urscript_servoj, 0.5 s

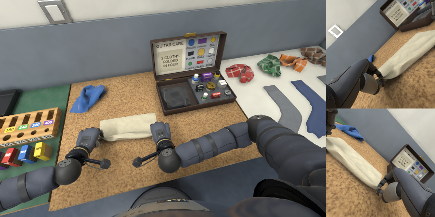R joints 46 26 -102 120 -19 -92 93, 407 -19 25, 37 -1 -93, 92 13 37, 0, tips 16 40 123, 16 54 124, 7 45 62, -11 43 56, -22 42 51. L joints 22 66 -74 128 -27 -56 90, 418 227 25, 37 -1 -93, -92 15 -37, 0, tips 14 -41 122, 16 -54 124, 7 -45 63, -10 -43 56, -22 -42 51. Torso joints 745. Base. Head -8 55. Camera 121 -10 626, 57 -8 -82, -14 -99 0
servoj([0.7980, 0.4513, -1.7887, 2.0895, -0.3276, -1.6137, 1.6298]) # right
rq_move(255) # right
set_thumb([0.016, 0.040, 0.123]) # right
set_index([0.016, 0.054, 0.124]) # right
set_middle([0.007, 0.045, 0.062]) # right
set_ring([-0.011, 0.043, 0.056]) # right
set_little([-0.022, 0.042, 0.051]) # right
servoj([0.3787, 1.1551, -1.2984, 2.2343, -0.4639, -0.9715, 1.5712]) # left
rq_move(255) # left
set_thumb([0.014, -0.041, 0.122]) # left
set_index([0.016, -0.054, 0.124]) # left
set_middle([0.007, -0.045, 0.063]) # left
set_ring([-0.010, -0.043, 0.056]) # left
set_little([-0.022, -0.042, 0.051]) # left
set_torso([0.745])
set_base([0.000, 0.000, 0.0000])
set_head([-0.1403, 0.9580])

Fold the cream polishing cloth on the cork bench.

servoj([0.7866, 0.4518, -1.7974, 2.1019, -0.3422, -1.6293, 1.6309]) # right
set_thumb([0.017, 0.054, 0.117]) # right
set_index([0.018, 0.040, 0.118]) # right
set_middle([0.007, 0.045, 0.064]) # right
set_ring([-0.010, 0.041, 0.059]) # right
set_little([-0.021, 0.040, 0.055]) # right
servoj([0.3641, 1.1624, -1.3018, 2.2453, -0.4812, -0.9784, 1.5806]) # left
set_thumb([0.016, -0.054, 0.117]) # left
set_index([0.018, -0.041, 0.118]) # left
set_middle([0.007, -0.044, 0.068]) # left
set_ring([-0.010, -0.043, 0.059]) # left
set_little([-0.021, -0.041, 0.054]) # left
set_torso([0.746])
set_head([-0.1430, 0.9574])
